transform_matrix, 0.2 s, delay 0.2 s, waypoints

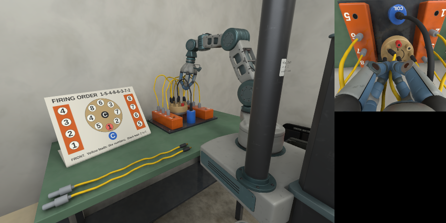R 631 -9 230, 16 12 -98, 56 81 19, 0, tips 0 -7 160, 9 0 160, 0 11 158, -13 0 158. Base. Camera -284 476 355, 90 -33 -27, -36 -93 -5
matrix: -0.811 0.561 0.164 0.631 0.581 0.806 0.117 -0.009 -0.067 0.190 -0.979 0.230; gripper: 0.000; thumb: 0.000 -0.007 0.160; index: 0.009 0.000 0.160; middle: 0.000 0.011 0.158; ring: -0.013 0.000 0.158
base: 0.000 0.000 0.000

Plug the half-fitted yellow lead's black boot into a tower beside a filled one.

matrix: -0.811 0.562 0.163 0.632 0.582 0.805 0.115 -0.009 -0.067 0.189 -0.980 0.230; thumb: 0.000 0.033 0.127; index: -0.042 0.000 0.109; middle: 0.000 -0.036 0.112; ring: 0.037 0.000 0.112
